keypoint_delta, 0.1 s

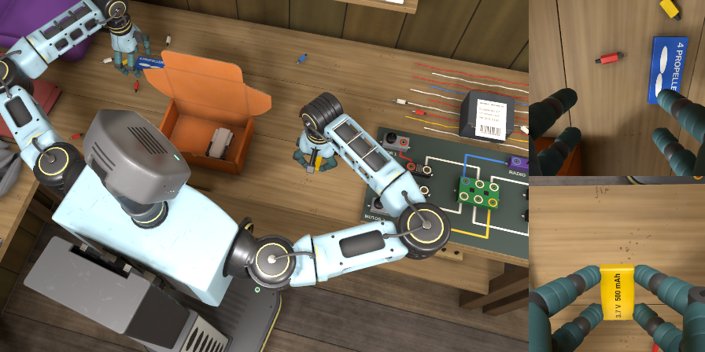R 88 1056 510, 1 100 0, -97 1 26, 23, tips 18 -19 130, 19 20 131, -19 21 130, -19 -18 131. L -402 1062 831, 0 100 -2, 25 2 97, 63, tips 19 40 131, 19 -39 131, -19 -39 131, -19 39 131. Base. Camera 1181, -4 91 40, 100 4 0

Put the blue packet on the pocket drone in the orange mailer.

R500500500486500503514499496t500509497i500484494m500485495r500515494 L499539562501499510498502501t500500500i500499500m500500500r500500500 B500500500
